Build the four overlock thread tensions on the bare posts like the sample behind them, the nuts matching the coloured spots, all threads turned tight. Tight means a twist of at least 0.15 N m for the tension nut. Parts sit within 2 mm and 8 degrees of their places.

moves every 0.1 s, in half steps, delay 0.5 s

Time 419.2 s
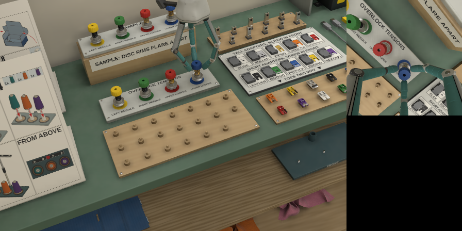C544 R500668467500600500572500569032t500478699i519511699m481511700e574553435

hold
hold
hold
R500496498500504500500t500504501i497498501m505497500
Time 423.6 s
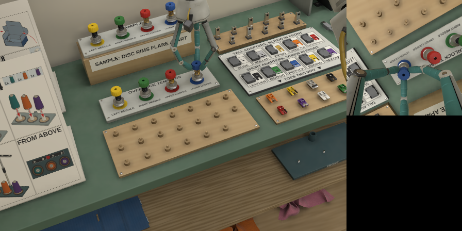C544 R500668468500600500425500566022t500482699i514509699m485508700e537528416

R502498496500498500500t500506499i494497498m507495498
R502498496500494500500t500499500i500500501m500500501
R502498496500466500500i501500500m499501500
R502498498500422502500t500498500i501501500m499501500
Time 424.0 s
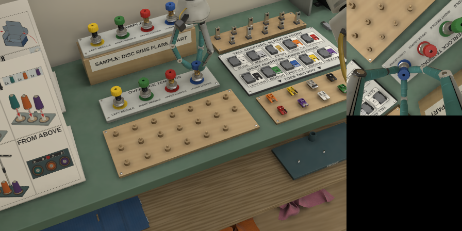C544 R500668468500600500437500578022t500482699i514509699m485508700e535527415

R502498498500384502500t500498500i502501499m499501499
R502496500500362502500t500497500i503501500m499501500
R502496498500354500500t500497500i503501500m498501500
R502496498502352500500t500499500i502501500m498501500
R502498498502352500500e556540537
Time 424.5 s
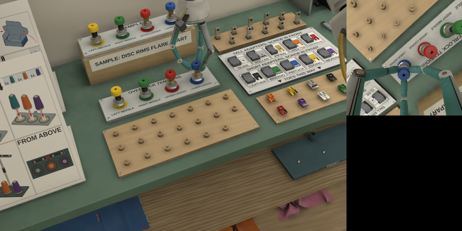C544 R500668467500600500433500574025t500481700i515509700m483509701e535527416

R502498498500354500500i501501500
R502496500500354498500m500500499
R502498498500354498500
R502496500500352500500
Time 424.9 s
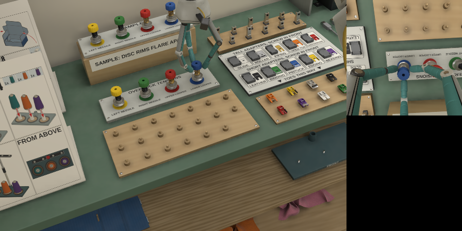C544 R500668467500600500400500509030t500477700i518510699m482510700e544529420

R502498498500352500500
R504496499500352500500
R502496498500354500500
R502496496500354500500
